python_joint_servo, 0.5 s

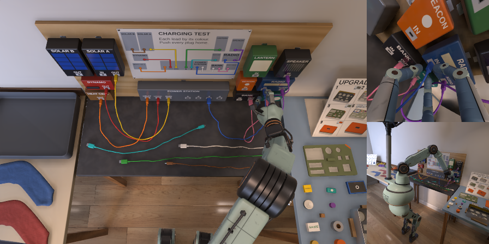R joints 30 47 92 -50 -43 93, 676 -267 929, 92 4 -40, 23 -87 44, 26, tips 0 -21 147, 18 11 147, -18 11 146. Torso joints 263. Base. Camera 178 31 1877, 35 2 -94, 9 -100 1
arm.servo_j([0.524, 0.815, 1.605, -0.866, -0.751, 1.616])
arm.gripper.move(0.026)
arm.move_thumb(0.000, -0.021, 0.147)
arm.move_index(0.018, 0.011, 0.147)
arm.move_middle(-0.018, 0.011, 0.146)
torso.move(0.263)
base.move(0.000, 0.000, 0.000)

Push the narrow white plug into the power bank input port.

arm.servo_j([0.538, 0.685, 1.901, -0.597, -0.787, 1.422])
arm.gripper.move(0.027)
arm.move_index(0.019, 0.011, 0.147)
arm.move_middle(-0.019, 0.011, 0.146)
